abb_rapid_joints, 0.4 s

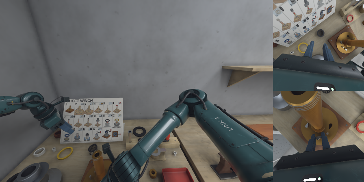R joints 100 20 -117 128 -131 58 83, 364 16 87, 39 33 -86, 64 -77 0, 20. L joints 116 39 -124 81 -52 57 -36, 574 183 205, 18 -38 -91, -89 -45 1, 31. Torso joints 432. Base. Head -18 19. Camera 118 -28 542, 90 -28 -33, -30 -95 0
T_ROB_R: MoveAbsJ [99.7,20.2,-116.5,128.0,-130.9,58.2,83.4], vmax, fine, tool0;
T_ROB_R: g_MoveTo 19.8;
T_ROB_L: MoveAbsJ [116.2,38.9,-123.7,81.0,-51.9,57.0,-35.7], vmax, fine, tool0;
T_ROB_L: g_MoveTo 30.8;
Set_torso [432.2];
Set_base [0.0,0.0,0.0];
Set_head [-17.5,19.5];

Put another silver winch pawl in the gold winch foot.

T_ROB_R: MoveAbsJ [99.2,20.2,-117.0,127.6,-131.5,57.6,83.0], vmax, fine, tool0;
T_ROB_R: g_MoveTo 0.0;
Set_base [0.2,0.2,0.0];
